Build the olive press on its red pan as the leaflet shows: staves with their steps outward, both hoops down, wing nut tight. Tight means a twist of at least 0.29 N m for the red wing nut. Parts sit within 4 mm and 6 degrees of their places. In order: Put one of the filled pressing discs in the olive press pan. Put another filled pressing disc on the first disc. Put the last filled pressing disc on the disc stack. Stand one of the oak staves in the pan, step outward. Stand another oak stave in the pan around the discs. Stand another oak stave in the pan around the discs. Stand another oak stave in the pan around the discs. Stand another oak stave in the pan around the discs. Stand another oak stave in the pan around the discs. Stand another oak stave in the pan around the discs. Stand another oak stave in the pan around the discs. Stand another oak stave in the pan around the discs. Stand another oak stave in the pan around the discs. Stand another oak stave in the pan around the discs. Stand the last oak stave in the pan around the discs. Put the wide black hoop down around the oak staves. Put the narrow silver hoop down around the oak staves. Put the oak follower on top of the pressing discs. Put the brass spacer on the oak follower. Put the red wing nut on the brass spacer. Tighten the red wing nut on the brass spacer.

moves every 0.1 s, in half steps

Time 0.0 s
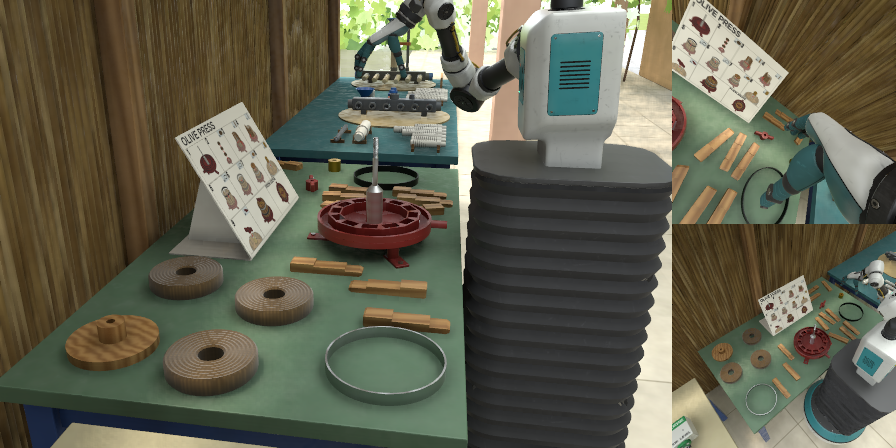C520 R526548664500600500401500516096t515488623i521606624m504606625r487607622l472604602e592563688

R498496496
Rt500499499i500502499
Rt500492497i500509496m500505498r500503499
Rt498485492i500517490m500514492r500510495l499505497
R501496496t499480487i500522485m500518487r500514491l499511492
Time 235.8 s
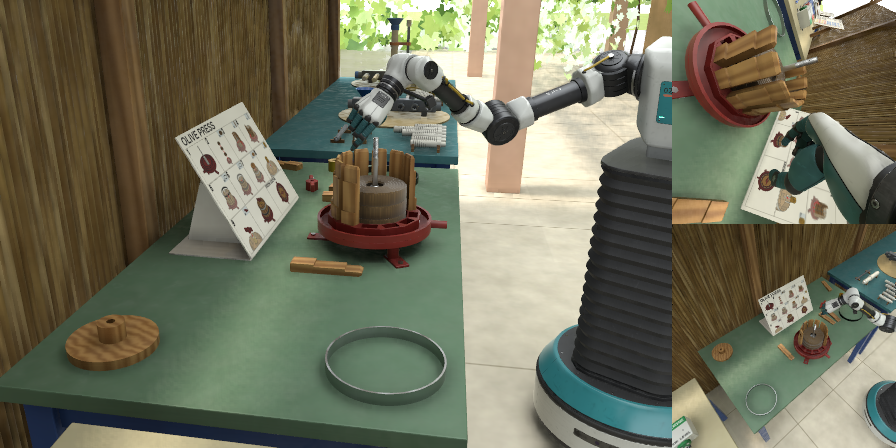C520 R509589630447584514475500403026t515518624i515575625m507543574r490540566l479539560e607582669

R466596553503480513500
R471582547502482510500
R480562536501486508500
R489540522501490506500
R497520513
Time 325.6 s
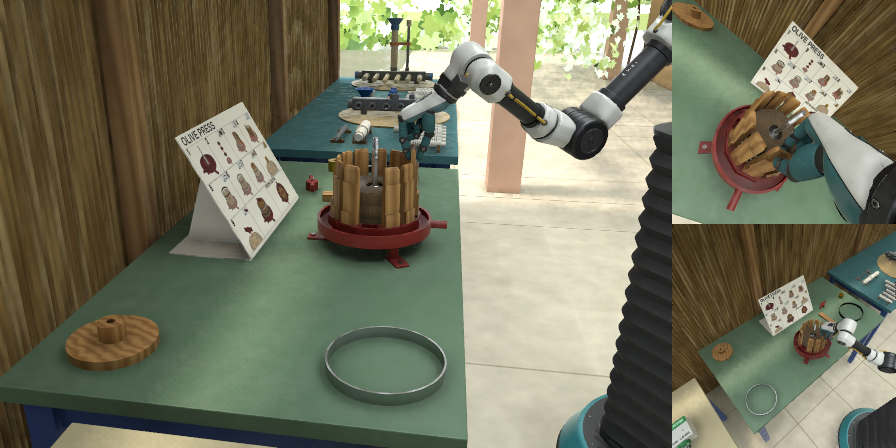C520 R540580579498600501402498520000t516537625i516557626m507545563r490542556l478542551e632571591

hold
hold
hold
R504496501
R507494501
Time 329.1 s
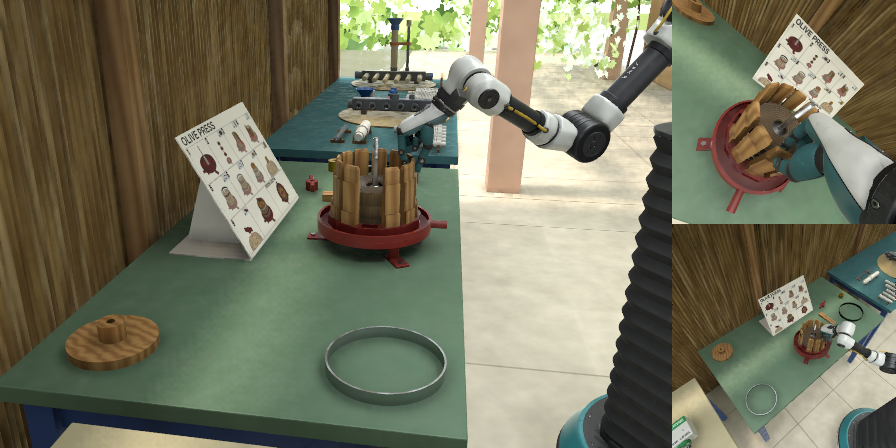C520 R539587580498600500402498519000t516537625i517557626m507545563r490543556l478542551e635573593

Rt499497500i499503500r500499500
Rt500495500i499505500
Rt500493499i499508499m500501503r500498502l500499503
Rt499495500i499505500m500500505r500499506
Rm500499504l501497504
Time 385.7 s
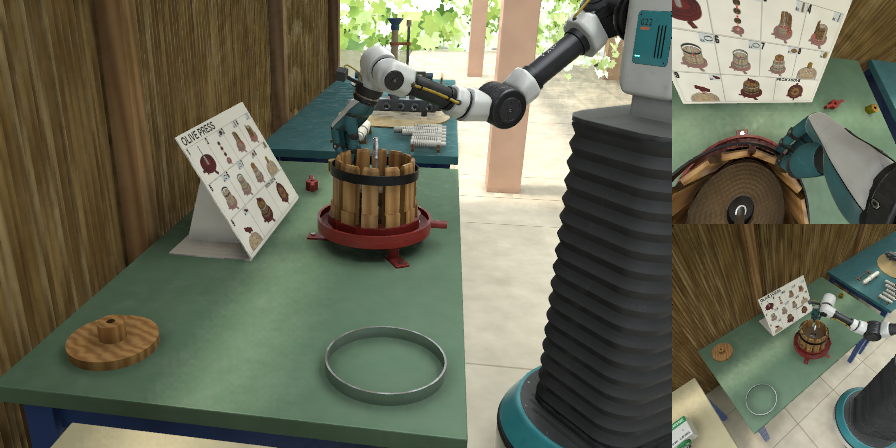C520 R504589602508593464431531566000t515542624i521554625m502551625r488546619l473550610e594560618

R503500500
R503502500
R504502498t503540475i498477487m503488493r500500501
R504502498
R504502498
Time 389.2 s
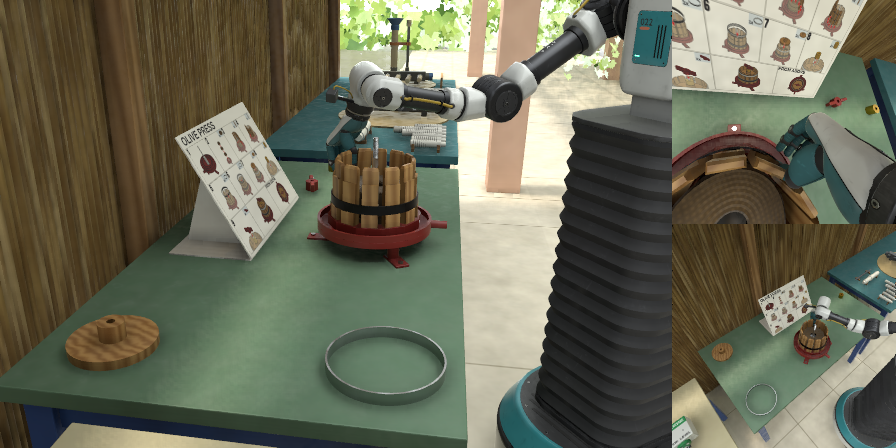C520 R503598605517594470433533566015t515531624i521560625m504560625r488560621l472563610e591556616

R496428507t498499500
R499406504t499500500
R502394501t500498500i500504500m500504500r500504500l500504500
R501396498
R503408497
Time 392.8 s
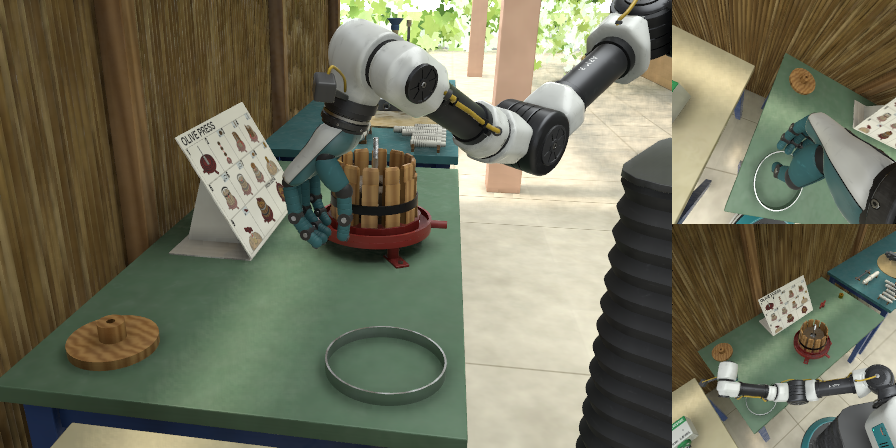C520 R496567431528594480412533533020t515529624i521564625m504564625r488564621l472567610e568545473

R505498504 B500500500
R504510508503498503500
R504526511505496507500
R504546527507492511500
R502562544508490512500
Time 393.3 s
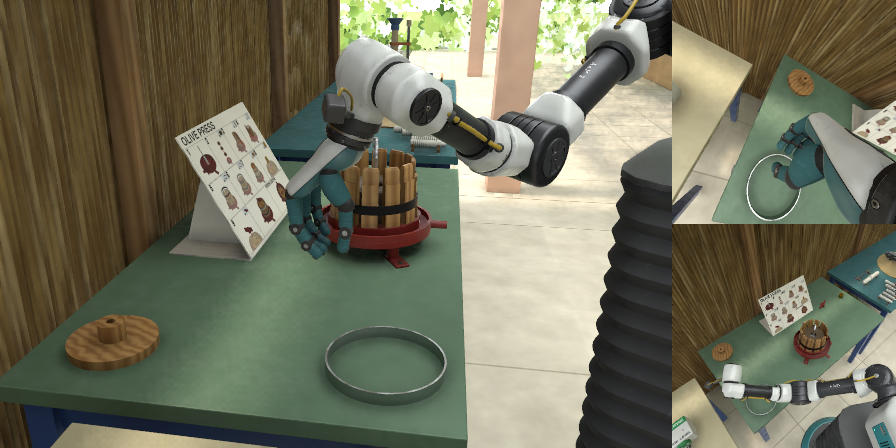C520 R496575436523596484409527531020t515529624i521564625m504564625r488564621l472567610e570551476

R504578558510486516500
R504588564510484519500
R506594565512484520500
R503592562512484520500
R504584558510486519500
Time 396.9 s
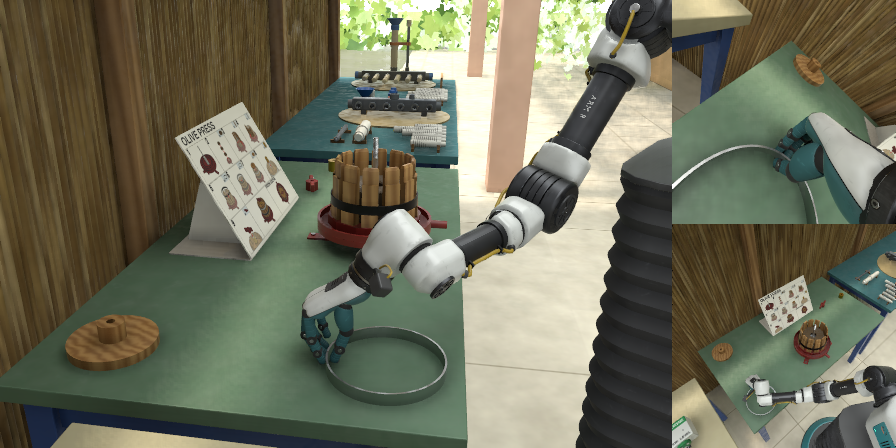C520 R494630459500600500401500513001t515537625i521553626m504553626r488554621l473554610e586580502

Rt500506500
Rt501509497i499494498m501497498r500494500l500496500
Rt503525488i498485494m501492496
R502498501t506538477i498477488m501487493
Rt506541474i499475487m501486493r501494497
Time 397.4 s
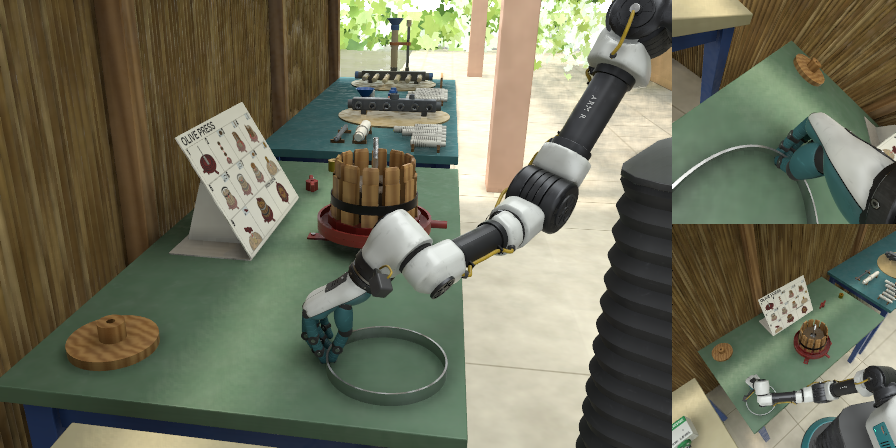C520 R494630459500600500401500513000t515541624i519552625m504552625r487548622l473550610e586580502

Ri499475487r502493497
hold
Rr501495497
hold
hold
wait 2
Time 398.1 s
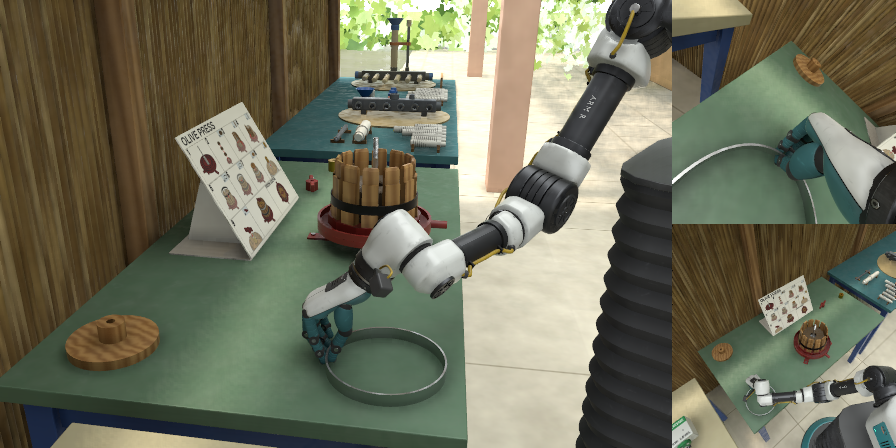C520 R494630459500600500401500513000t515541624i521551626m502550625r487547621l473549610e586580502

R501496498
hold
hold
hold
R500494500499500489500
R497492500498500477500
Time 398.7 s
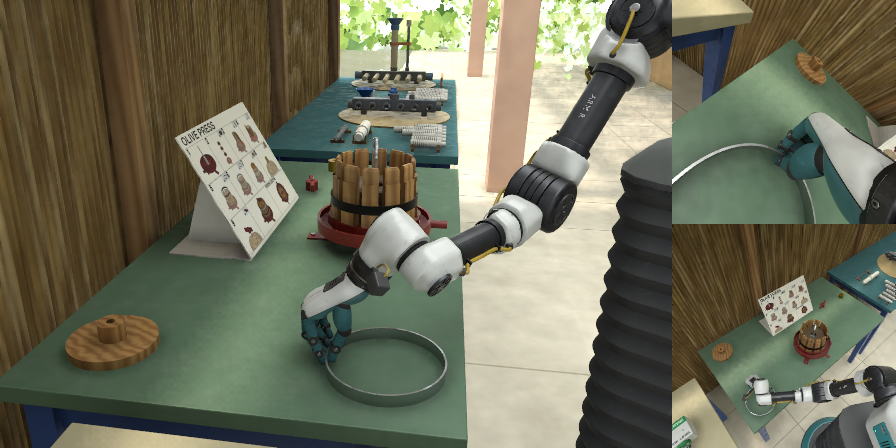C520 R494630459504600499401504513000t515541624i521552626m502550625r487546621l473549610e585579502

R494488501496500468500
R494484501495500465500
R496476502496500468500t504540475r501497499
R499468502497500472500
R500452500498500483500i497474486r500499500
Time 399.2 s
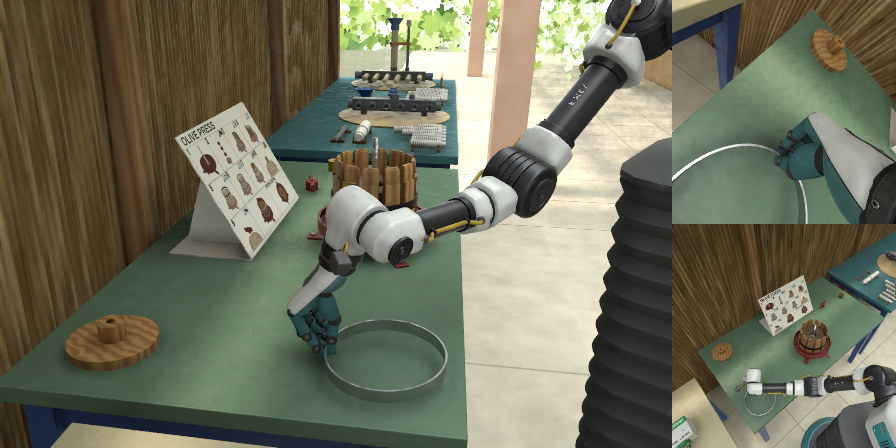C520 R494626459530595496406531512000t516540624i521552626m502550625r488545620l473549610e575571498

R502438501499500492500
R502444501
R502458501
R503478500
R503488500
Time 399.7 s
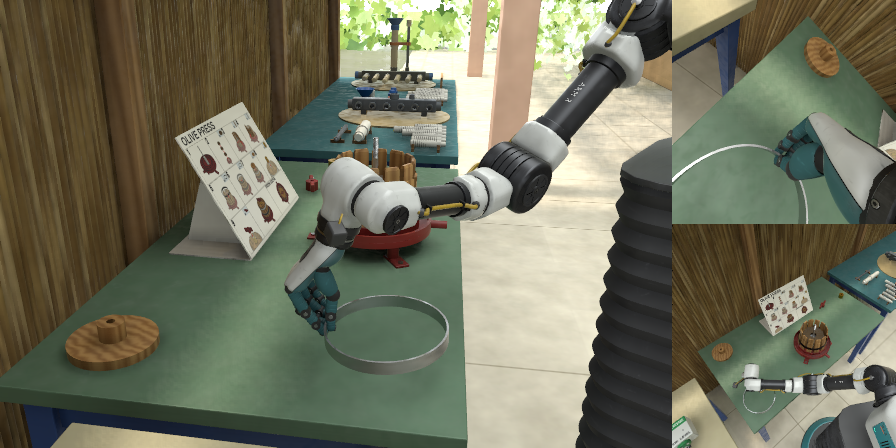C520 R494616459532595496406532512000t516540624i521552626m502550625r488545620l473549610e572569498

hold
hold
B496500496
B484499485
B468499471
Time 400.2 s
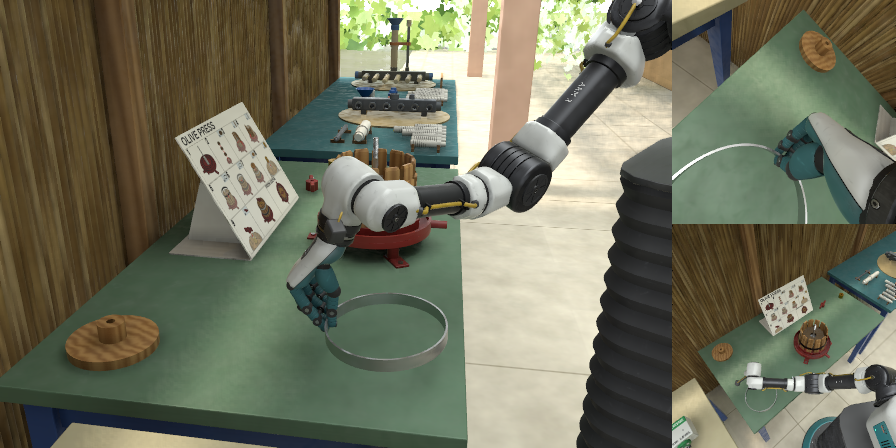C520 R495617466532595495407532515000t516540624i521552626m502550625r488544620l473549610e574569502

B455499458
B449500452
R506490502498500499500 B449500453
R501496493t502540475m503487493r501500500 B457499460
B471499473
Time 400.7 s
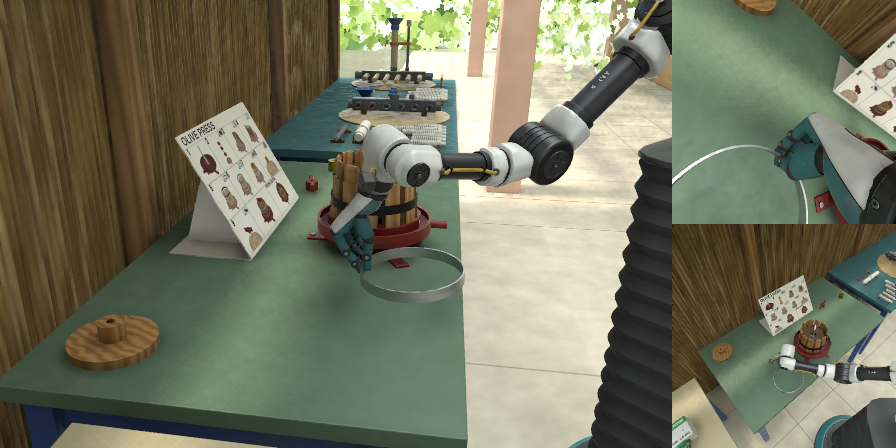C520 R511615515530595489410532530000t516540624i521551626m503550625r488545621l473549610e593569535

B488500488
hold
hold
hold
hold
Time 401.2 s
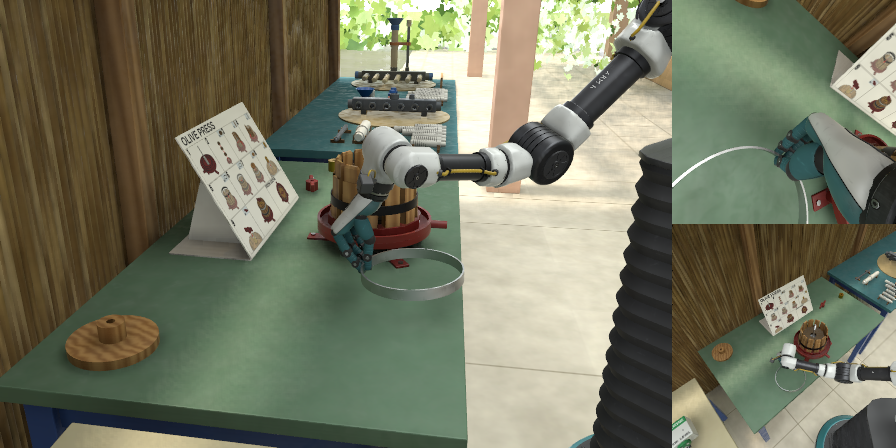C520 R510617515531595490411532531000t515540624i521551625m503550625r488546621l473549610e596569539

hold
hold
hold
hold
hold
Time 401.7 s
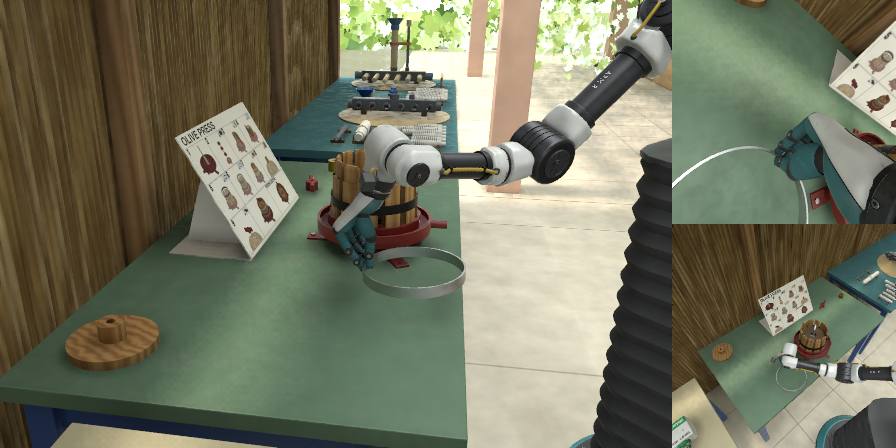C520 R511616516530595489410532531000t515540624i521551625m503550625r488546621l473549610e596569539

hold
R501476508498496499500
R497456516500494497500
R491430526500488497500
R489410532498484496500
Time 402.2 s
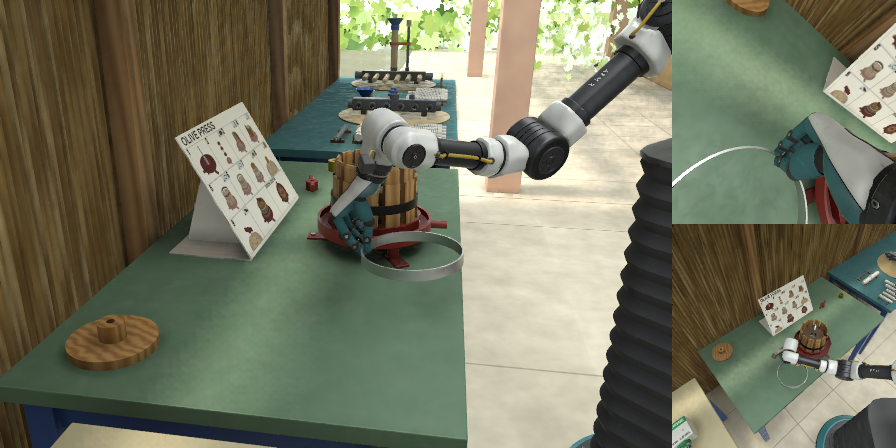C520 R510607520532594491409533526000t516540624i521551625m503550625r488546621l473549610e594567541

R485388540498482496500
R484378544498480496500
R483378551498474496500
R481384557498470496500
R480394567498466496500
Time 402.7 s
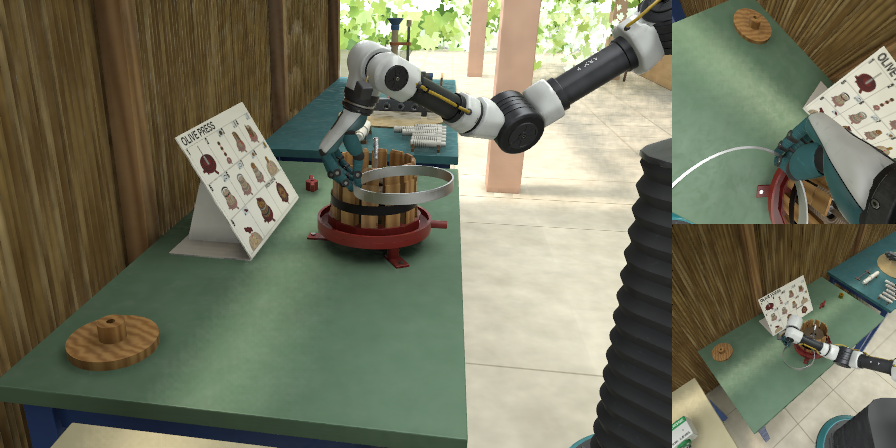C520 R505579533535594497406535505000t515540624i521551625m503550625r488546621l473549610e584556551

R481404573498462496500
R484410578498458499500
R487412578499456502500m502487492r499500500
R491420576497454503500
R494436573497456503500
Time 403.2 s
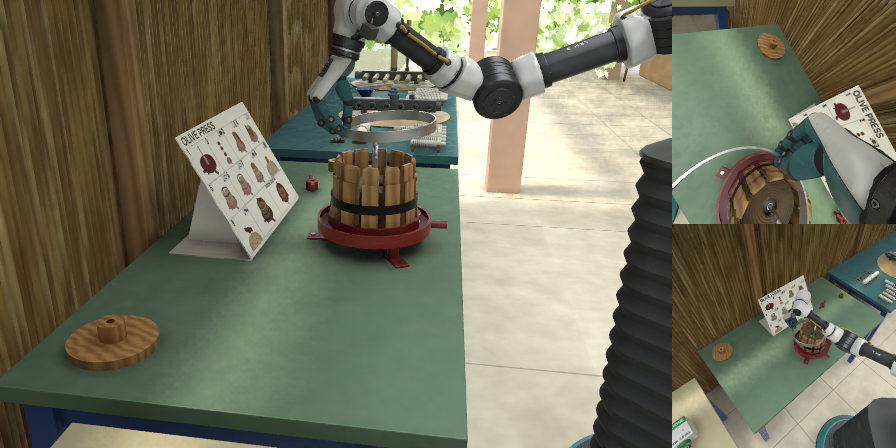C520 R500559553532594509411534469000t515540624i521551625m503550625r487546621l473549610e577542563

R498468571498456506500
R503502568499456507500
R505532559499460507500
R507548548499468507500
R506558531499480504500
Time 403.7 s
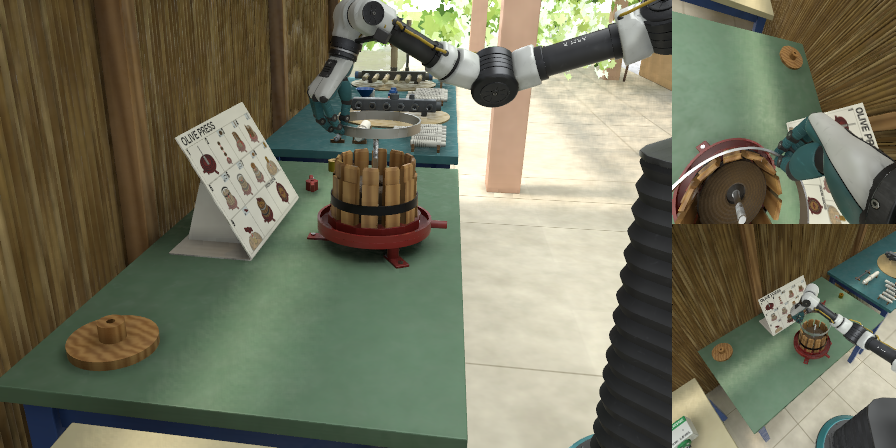C520 R500565568521596517424528441000t515540624i521551625m503550625r487546621l473549610e580539578

R506558515502490501500
R505552504
R506542499500498500500
R506526499500500500500
R506510502
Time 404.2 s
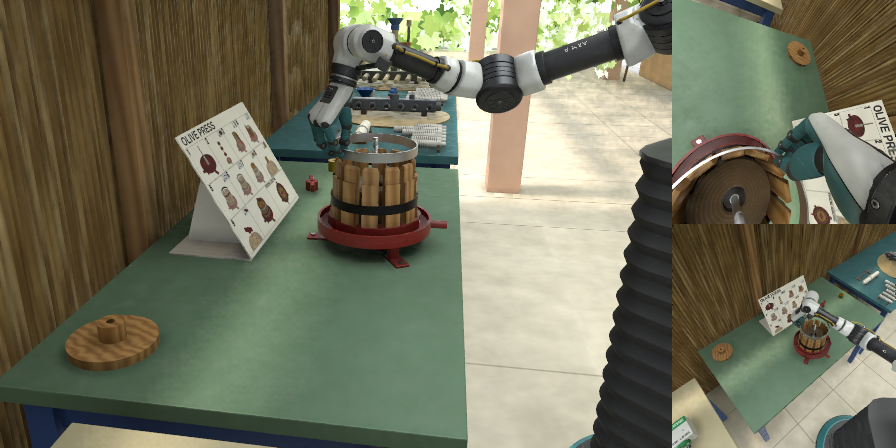C520 R499577569520596518426527438000t515540624i521551625m503550625r487546621l473549610e584543582

hold
hold
hold
R504494498
hold
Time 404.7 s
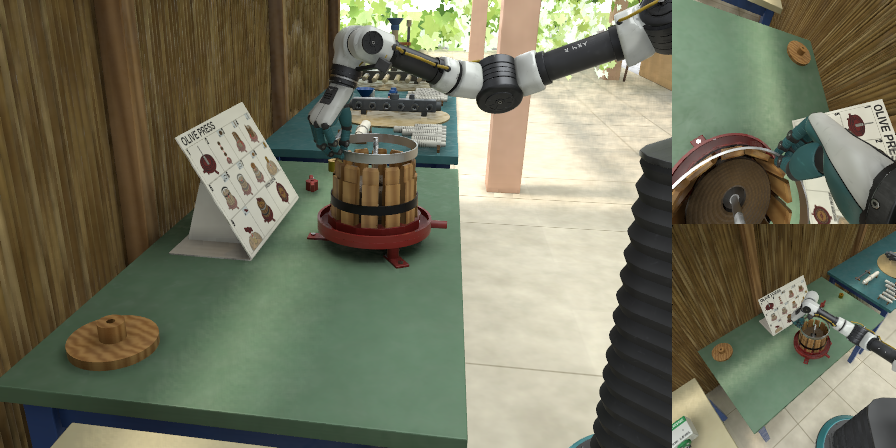C520 R499577569520596518426527439000t515540624i521551625m503550625r487546621l473549610e584543582

R506494499503500500500
hold
hold
hold
Rt502541475i497475486m502486492r501499500
R506494502496500502500
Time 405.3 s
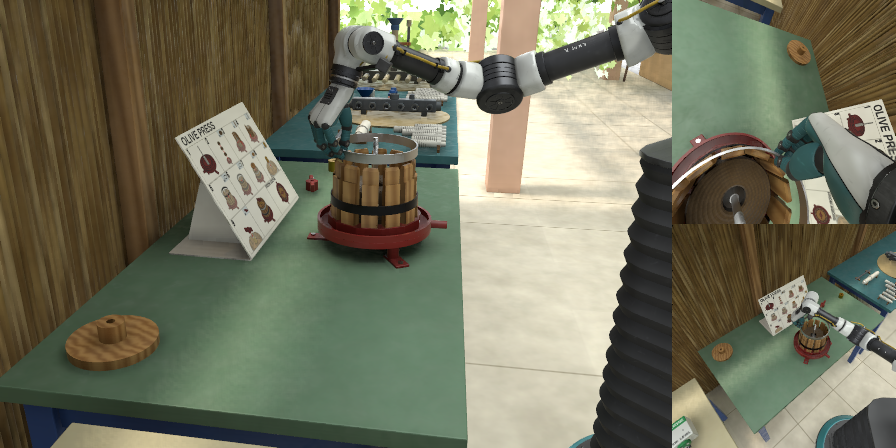C520 R499577569520596519426527439000t515540624i521551625m503551625r487546621l473549610e584543582

R507492504492502504500
R509494505492502504500m500487493r500498499
R509498502493502502500
R506504499
R501504498
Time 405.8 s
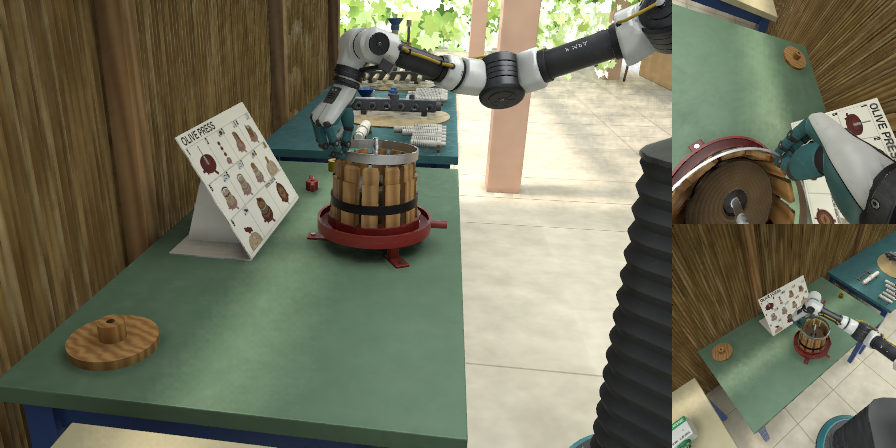C520 R500578570517598512424521438000t515540624i521551625m504551625r487546621l473549610e587542588

R501504496m501487492
R499502494
R501502496503500497500
R503504497504500495500
R504504498504500495500m500488493
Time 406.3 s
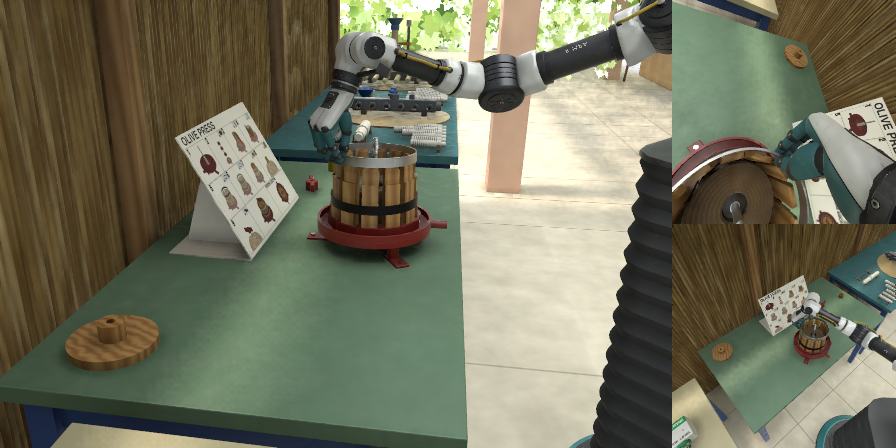C520 R499580569519597513425523438000t515540624i521550625m506551626r487546621l473549610e585543584

R503504500505500497500
R504504498m501487492
R504506498503500497500m503486491
R506508499
R504512501
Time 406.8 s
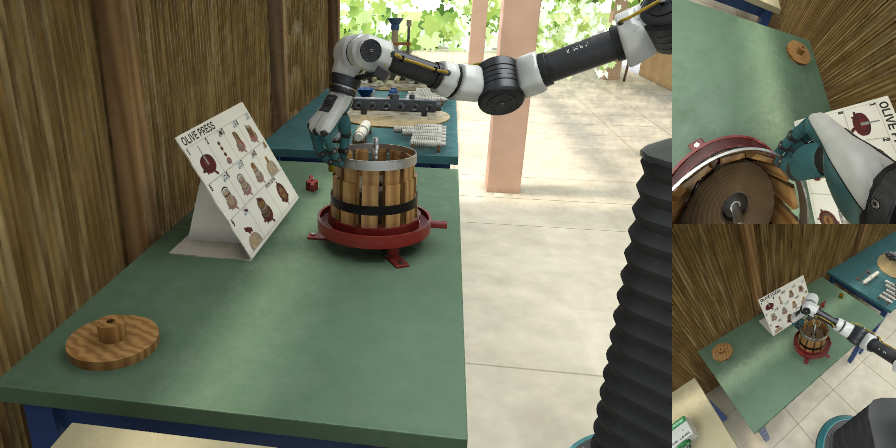C520 R499581569520597515425525439000t514539624i521550625m504551625r487546621l473549610e584544581

R503496500t503541475m501487492
hold
Rm500487493
Rm499488494
hold
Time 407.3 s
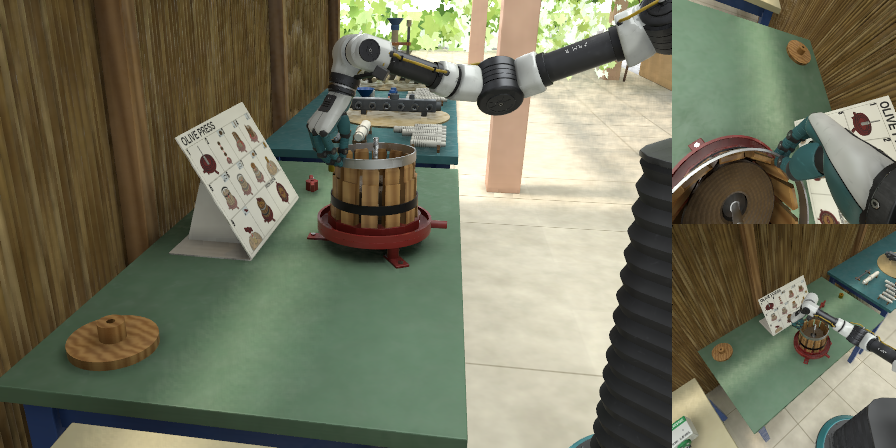C520 R499581569521597515425526439000t515539624i521550625m508551625r487546621l473549610e584544581

Rm497489494
R504492501
R504484501
R503476500t504541475m499487493
R504472498
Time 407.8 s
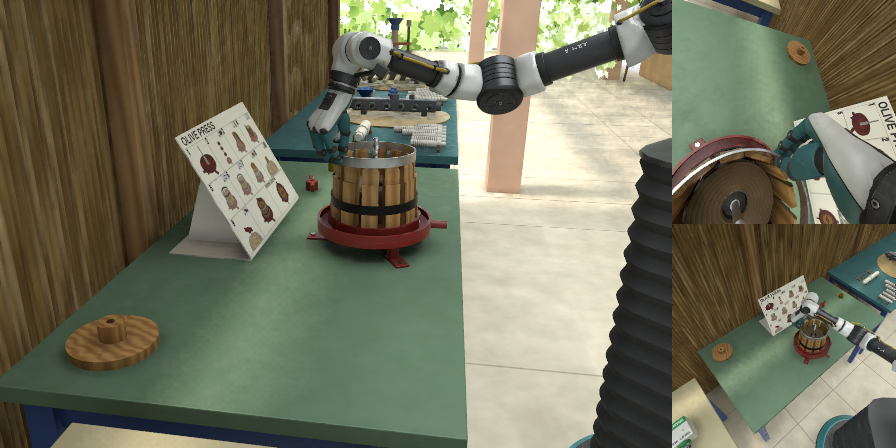C520 R499579569521597515425525439000t514539624i521550625m506551625r487546622l473549610e584543581

R506476499
Ri497476487m497488494
R506492499501500498500
Rm499487493r501497499
Rm503486492
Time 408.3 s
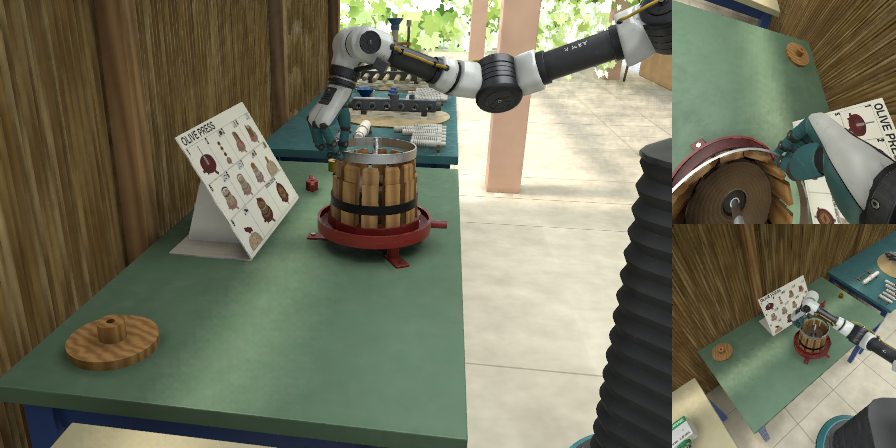C520 R499577569521597515425526439000t514539624i521551625m502550625r488546621l473549610e583542581

hold
hold
hold
R507492501
Rt504541475m501487492
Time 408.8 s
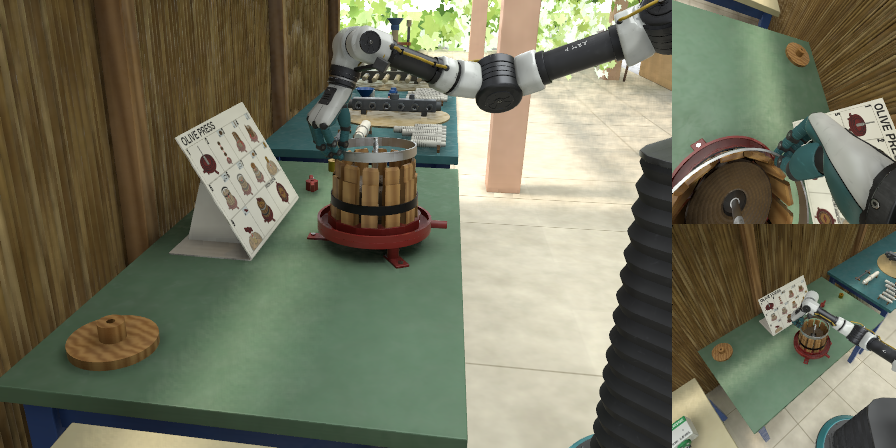C520 R499577569521597515425526439000t515539624i521550625m504551625r488546622l473549610e583542581

R507494501
hold
hold
hold
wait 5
R506494502503502503500
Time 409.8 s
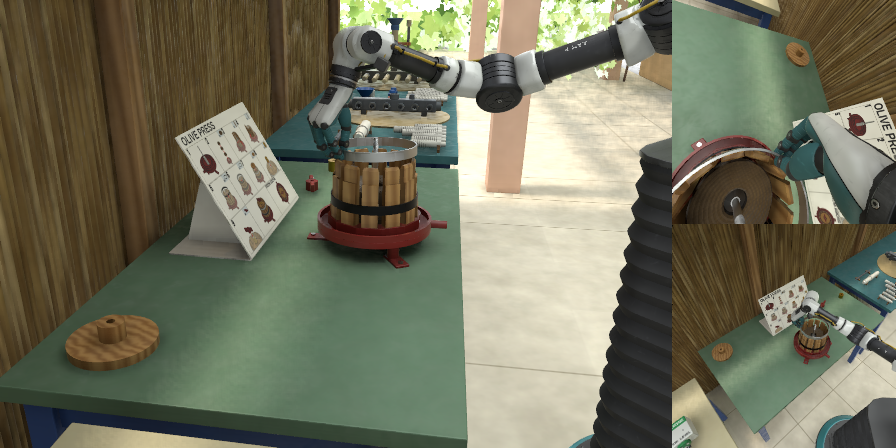C520 R499577569521597515425526439000t515539624i521550625m505551625r488546622l473549610e584542582

R507494501506504508500
R510496501506506508500
R508498499505504507500
R506500499
R504504498502502501500
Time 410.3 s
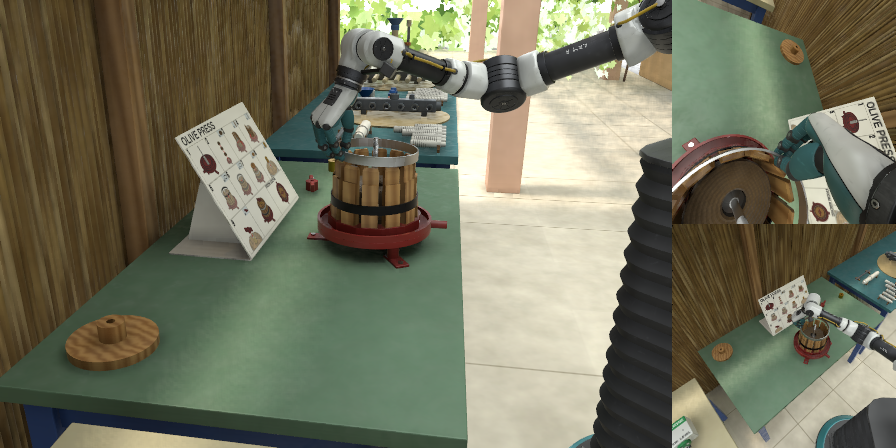C520 R500578569515597518422523442000t515539624i521550625m505551625r488546622l473549610e587544587

R503504497
R500504497501500498500
R500502497503500497500
R503504497
R504504498503500497500
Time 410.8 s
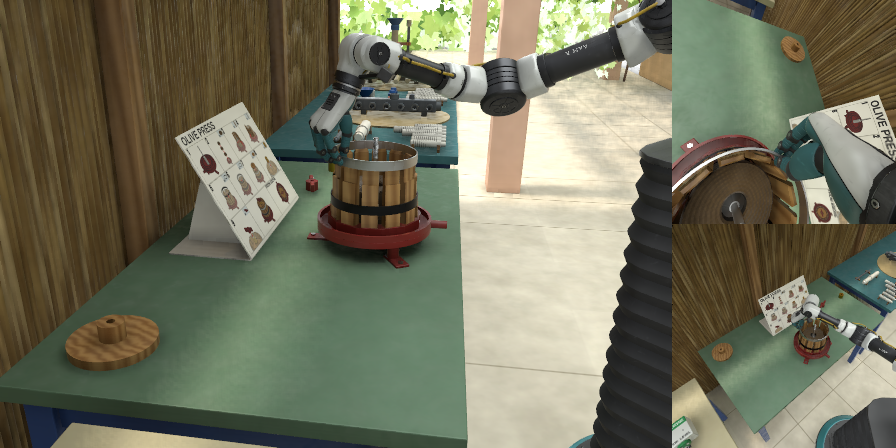C520 R499580569517597518422524443000t515539624i521550625m505551625r488546622l473549610e586545585

R504504498504500495500
R503504500
R501504498503500497500
R504506498503500497500
R506506499
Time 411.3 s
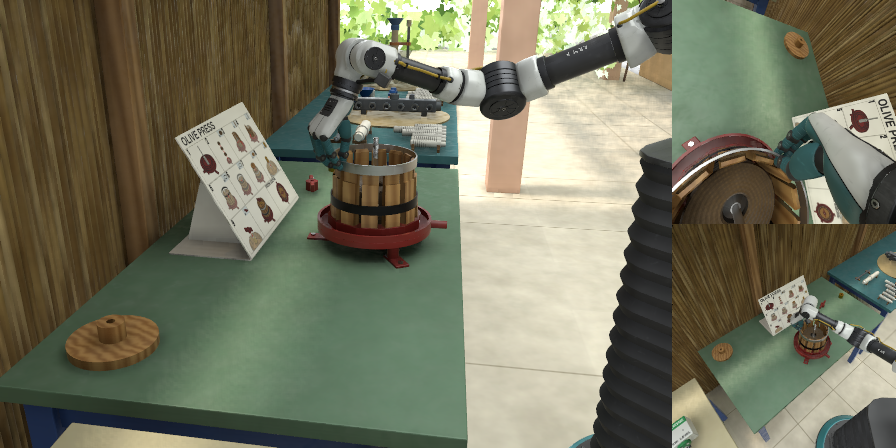C520 R499583569519596520422527443000t515539624i521550625m505551625r488546622l473549610e585546581

R506508502
R504506501501500498500i497476487m501487493r501497498
R506506499
R506506499
R506506502
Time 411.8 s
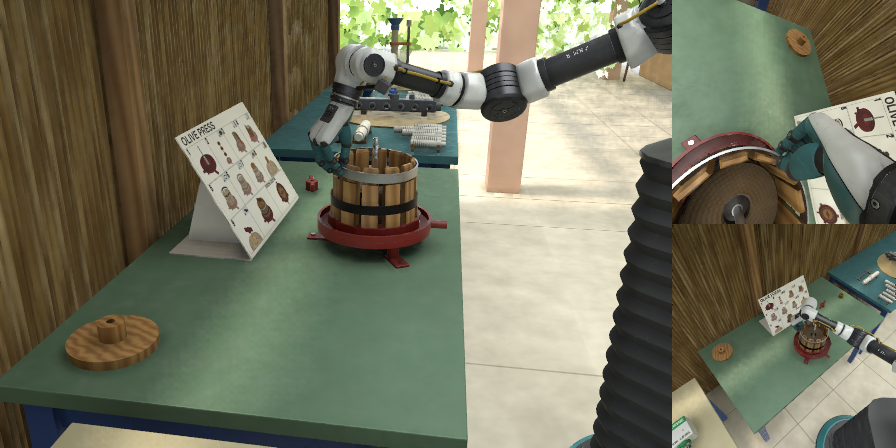C520 R499586569519596520423528443000t515539624i521551625m502550625r488545621l473549610e586547581

R506506502501500498500
R509504502
R509506502
hold
hold
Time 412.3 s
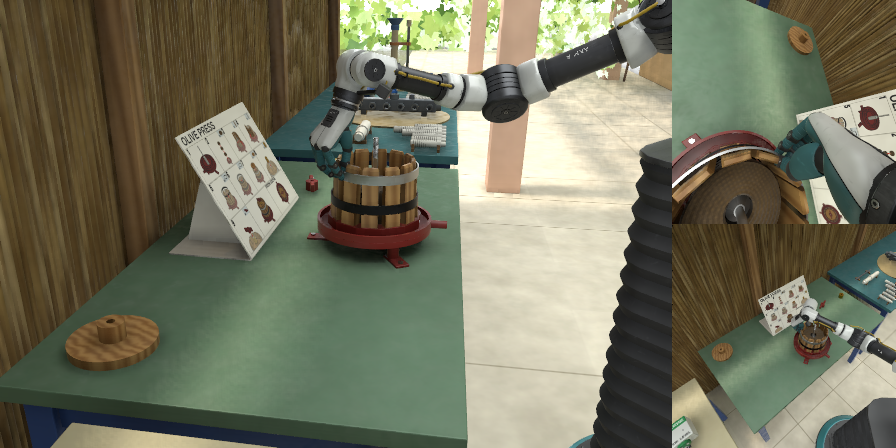C520 R500588569520596520423528443000t515539624i521551625m502550625r488545621l473549610e586548581

R506496499
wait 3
R503496503
R502496504t502532484i498481491m503490494r500499499
Rt500512496i499493497m501497498r500499500
R502496501t500499500i500501500m500501500r500501500l500501500
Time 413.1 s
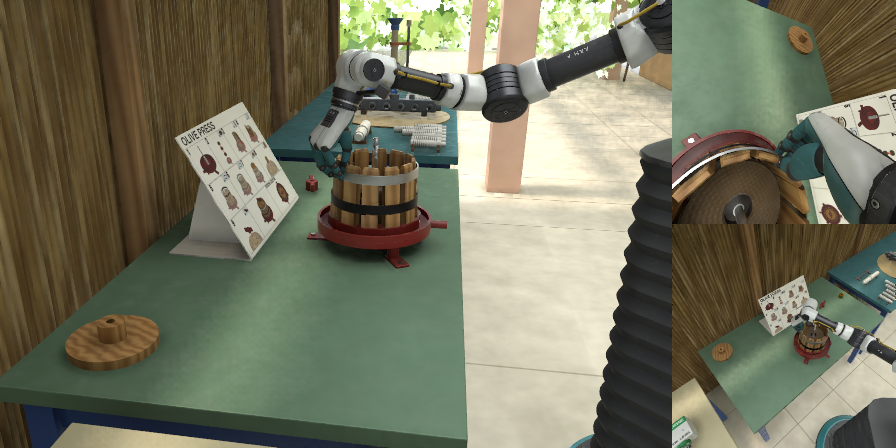C520 R499588570520596520423528443000t515538625i521551625m502550625r488545621l473549610e586548581

Rt500497500i500503500m500503500r500503500l500504500
R501498498t500496500i500505500m499505500r500504500l500505500
R500496497t499493499i500511500m499512500r500510501l501509500
R500494497499500502500t499493500i500508500m501509501l500508500
R501482498t499493500i500504500m501505500r500506500
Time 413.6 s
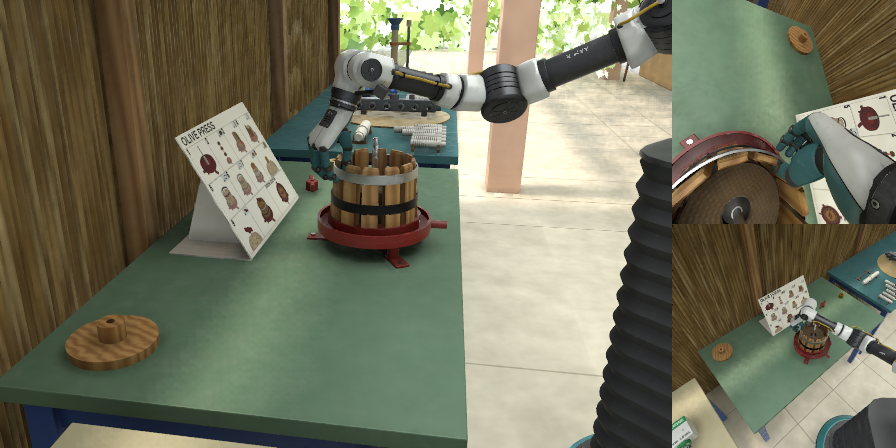C520 R499588569520596520423528443015t516531624i521561625m502561625r488555622l473559610e585548580

R501468498t499495500m502500500r500506500l499505500
R495454493i500499500m502499500
R491450489
R493452489t498500500
R499460494t499503501
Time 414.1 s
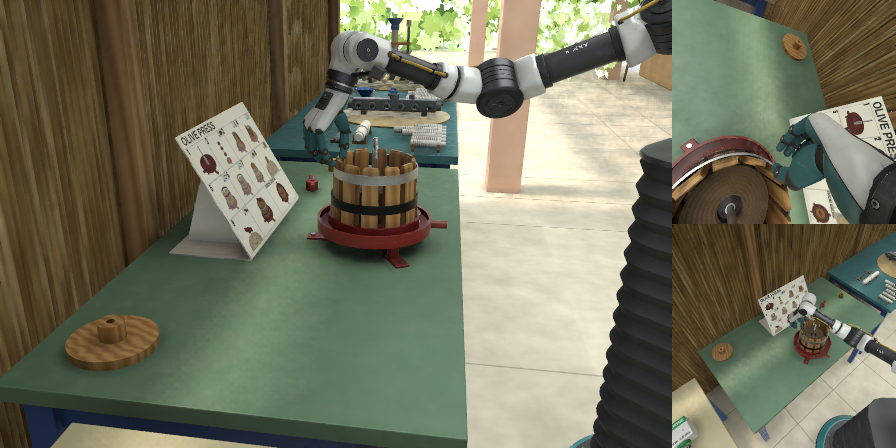C520 R497578568520596520423528443018t514528624i521560625m504560625r488560622l472563610e582544576

R503472500t500505501
Rt501505500
hold
R504496498
hold
hold
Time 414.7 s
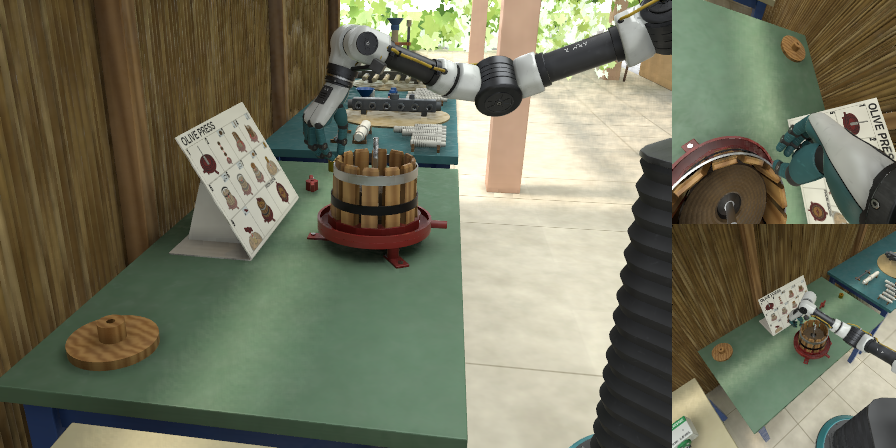C520 R496576568520596520423528443012t515533624i521560625m504560625r488560622l472563610e582543576

hold
R503496500
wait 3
Rt500499500i500502500m500501500
Rt500489502i501513503m500507502r500496497l501499499
Rt500474502i502529502m501522503r501483484l504488493
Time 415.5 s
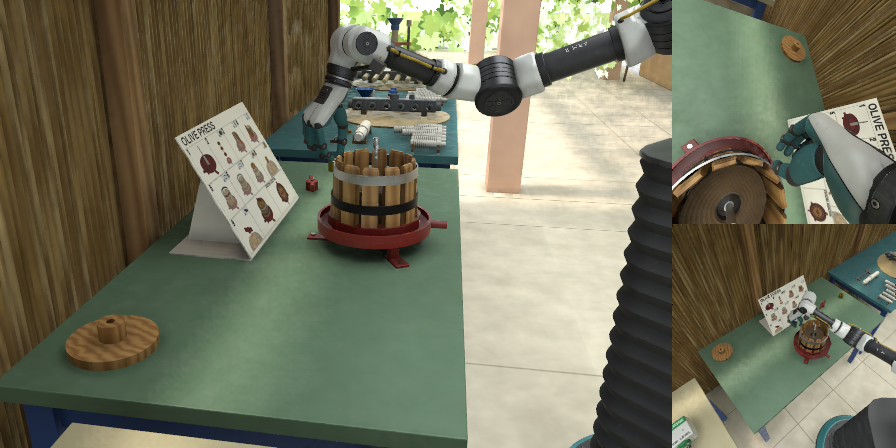C520 R496576568520596520423528443018t515531625i521564626m504562626r488559621l473563609e581543576

Rt500462500i502535500m502534502r502477463l507476477
Rt500466497i502531496m502533499r502486457l506477460
Rm502525497r501498468l502490461
Rm501513497r500502484
Rl500502493
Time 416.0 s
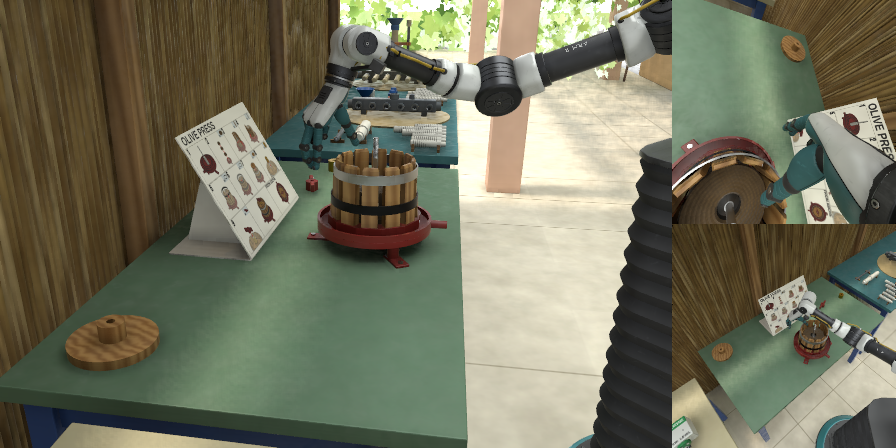C520 R496576568520596520423528443096t515489623i524603625m506605626r490540571l479538563e581543576

Rr500501495l500501497
Rl500500498 B501500501
Rr500500498 B506498504
Rr500500499 B512496509
B519494514
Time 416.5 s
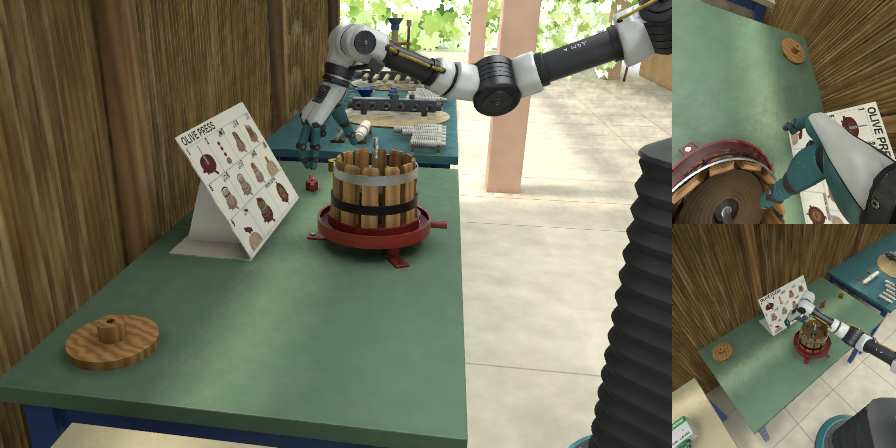C520 R494576565519596520423527442096t515488623i524604625m506606625r490540566l479539560e578543574

B526493519
B531491524
B535490527
B540489530
B544488533
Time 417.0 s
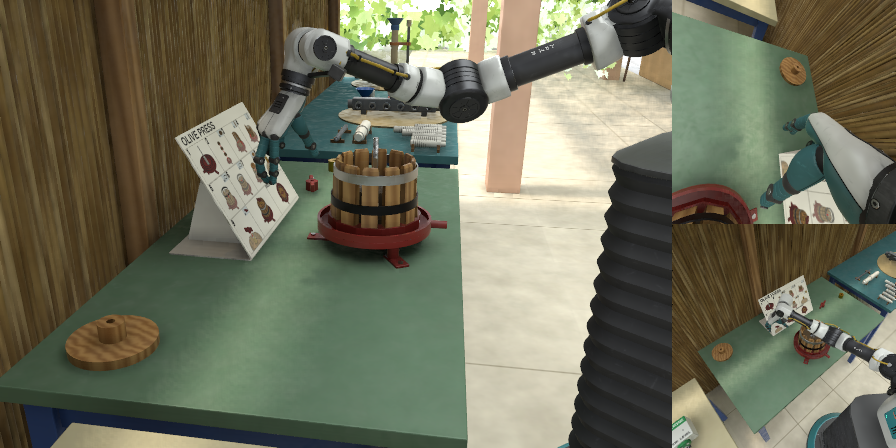C520 R473576540517596522429528435096t515488623i524604625m506606625r490540566l479539560e557543556

B547487536
B548487536
B550487537
B550487538
B549487538
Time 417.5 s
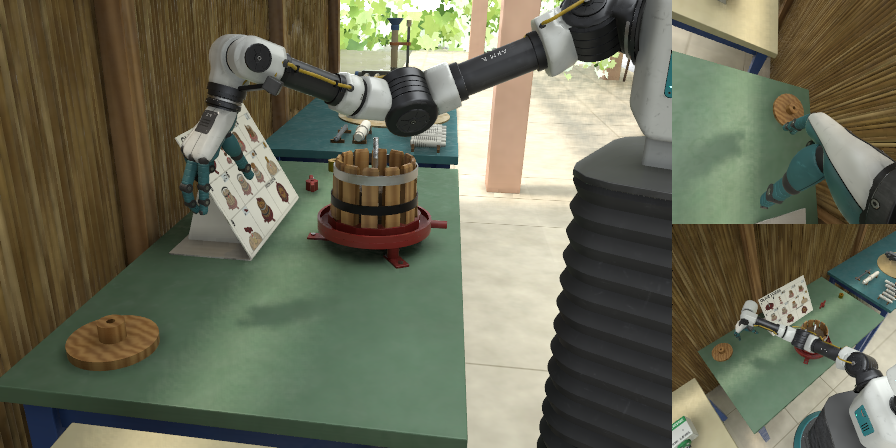C520 R447576499514596524439528426096t515488623i524604625m506606625r490540566l479539560e528543527

B548487536
B545488533
B541489531
B537490529
B533490525
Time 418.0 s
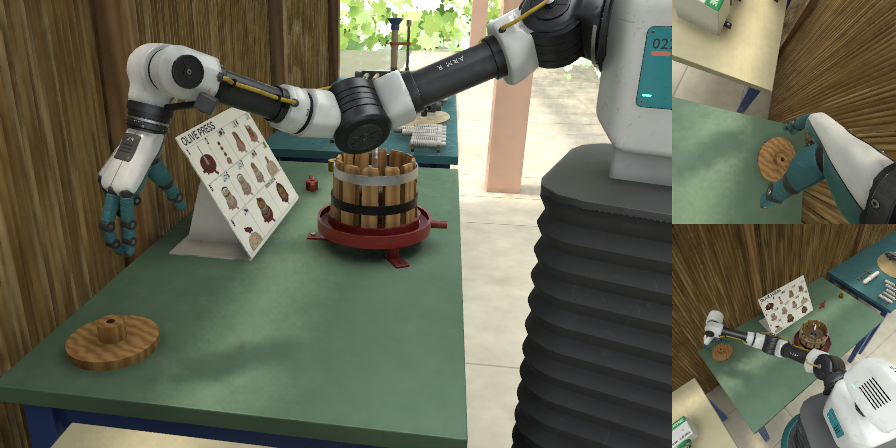C520 R429576459511596526448528419096t515488623i524604625m506606625r490540566l479539560e506543498

B528492521
B522494516
B515495512
B508497507
hold
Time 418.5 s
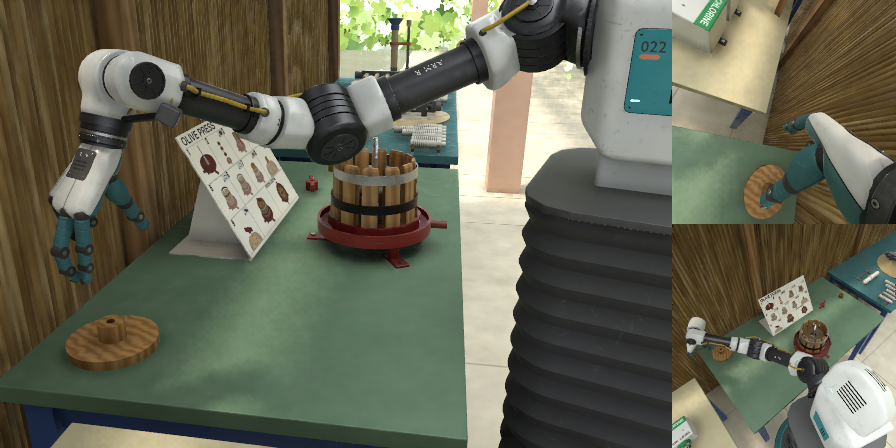C520 R422576440510596527453528416096t515488623i524604625m506606625r490540566l479539560e497543484

hold
hold
hold
hold
hold
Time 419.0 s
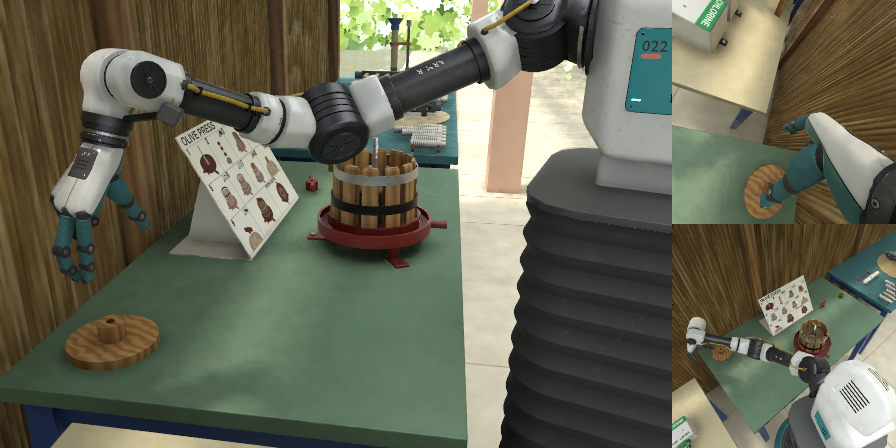C520 R423576441510596526453528416096t515488623i524604625m506606625r490540566l479539560e497543483

hold
hold
R501502508499508502500t500503501i500497500m500496500
R496510517496518502500t500511501i500488500m500488500
R490520528493530502500t500512501i500490500m500488500
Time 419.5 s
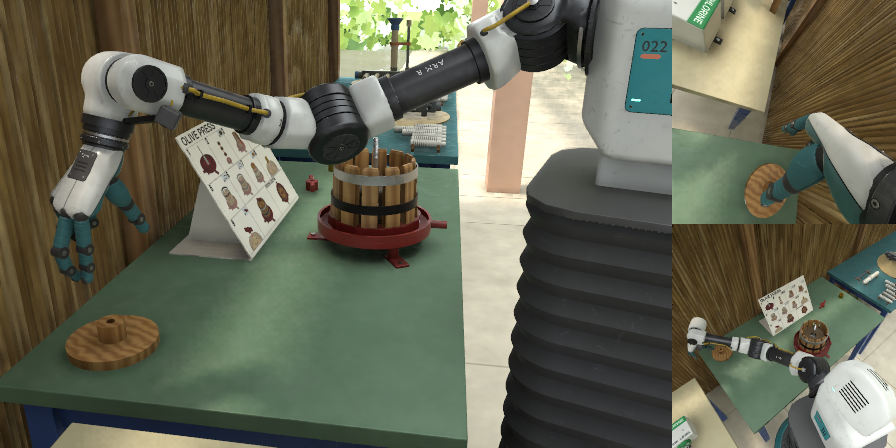C520 R422578442511596525448527419092t515492624i524598627m506601625r490540566l479539560e497544485

R485528537491538505500t500512500i500493499m500488500
R483534543491546508500t500511500i500491499m500488500
R481536544491548508500t500504500i500498500m500497500
R481536544491550508500t501520499i500489500m500490499r500500498l500501498
R481536544492550509500t500505500i500497500m500497500r499500500l500500499
